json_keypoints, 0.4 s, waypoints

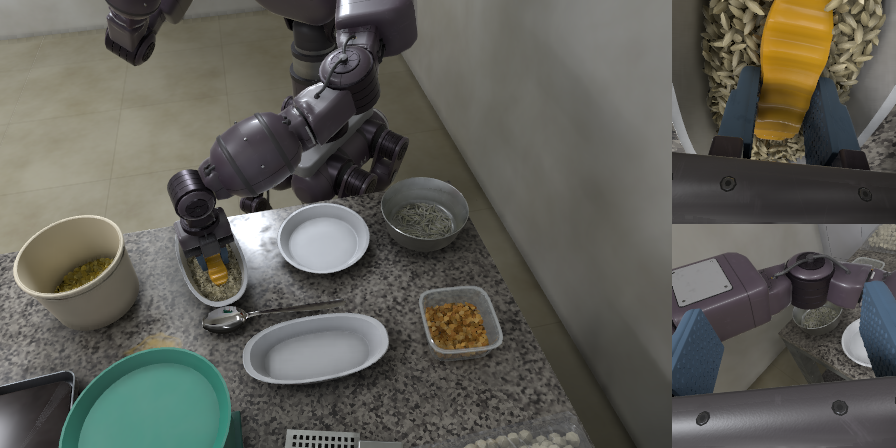R 456 98 1289, -1 100 -7, 99 0 -15, 94. L 753 248 831, 0 0 -100, -85 52 0, 32. Camera 1116 799 1594, -55 -38 -74, -55 84 -2
{"right": {"points": [457.2, -21.6, 1297.3, 399.7, 98.2, 1298.0, 512.3, 98.1, 1280.4]}, "left": {"points": [752.7, 247.7, 951.4, 730.7, 261.6, 831.4, 775.0, 234.7, 831.4]}}

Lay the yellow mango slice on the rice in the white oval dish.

{"right": {"points": [457.0, -21.8, 1297.7, 399.8, 98.1, 1298.4, 512.3, 97.7, 1280.3]}, "left": {"points": [759.7, 242.9, 949.5, 738.4, 256.5, 829.5, 782.1, 230.3, 829.5]}}
